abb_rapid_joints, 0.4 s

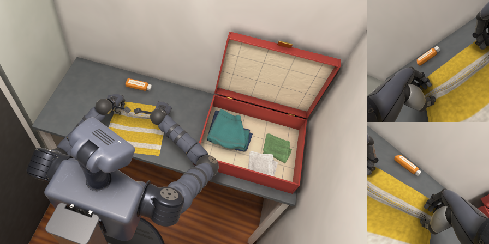R joints 58 19 -72 90 23 -71 63, 614 0 34, 11 7 -99, 99 12 12, 25, tips 15 27 124, 21 67 125, 4 66 125, -13 65 121, -28 68 109. L joints 23 20 -21 108 8 -82 33, 583 196 31, 11 -4 -99, -99 -12 -11, 25, tips 15 -27 125, 21 -67 126, 4 -67 125, -13 -66 121, -28 -69 109. Torso joints 653. Base. Camera -316 -332 1484, 54 12 -83, 31 -95 7
T_ROB_R: MoveAbsJ [58.1,18.8,-71.6,90.3,23.3,-71.1,63.1], vmax, fine, tool0;
T_ROB_R: g_MoveTo 24.8;
T_ROB_R: Set_thumb [15.1,26.8,124.0];
T_ROB_R: Set_index [21.0,66.8,125.1];
T_ROB_R: Set_middle [3.7,66.5,125.1];
T_ROB_R: Set_ring [-12.5,64.8,121.5];
T_ROB_R: Set_little [-28.3,68.4,109.4];
T_ROB_L: MoveAbsJ [22.9,20.1,-20.8,107.5,8.1,-82.2,32.5], vmax, fine, tool0;
T_ROB_L: g_MoveTo 25.3;
T_ROB_L: Set_thumb [15.3,-26.5,124.6];
T_ROB_L: Set_index [20.9,-66.5,125.6];
T_ROB_L: Set_middle [3.9,-67.2,125.3];
T_ROB_L: Set_ring [-12.9,-66.1,121.4];
T_ROB_L: Set_little [-28.0,-68.6,109.1];
Set_torso [653.1];
Set_base [0.0,0.0,0.0];

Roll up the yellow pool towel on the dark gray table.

T_ROB_R: MoveAbsJ [58.7,19.1,-71.1,92.0,22.8,-72.4,63.3], vmax, fine, tool0;
T_ROB_R: g_MoveTo 26.2;
T_ROB_R: Set_thumb [15.4,26.0,124.0];
T_ROB_R: Set_index [21.0,67.6,125.1];
T_ROB_R: Set_middle [3.7,67.5,125.1];
T_ROB_R: Set_ring [-12.5,67.5,121.8];
T_ROB_R: Set_little [-28.1,69.3,109.3];
T_ROB_L: MoveAbsJ [23.5,20.3,-20.4,109.1,8.4,-83.3,32.5], vmax, fine, tool0;
T_ROB_L: g_MoveTo 25.5;
T_ROB_L: Set_thumb [15.4,-26.5,124.7];
T_ROB_L: Set_index [20.9,-66.9,125.0];
T_ROB_L: Set_middle [4.0,-67.4,125.3];
T_ROB_L: Set_ring [-12.8,-68.1,121.9];
T_ROB_L: Set_little [-28.0,-69.5,109.1];
Set_base [-0.1,0.0,0.0];
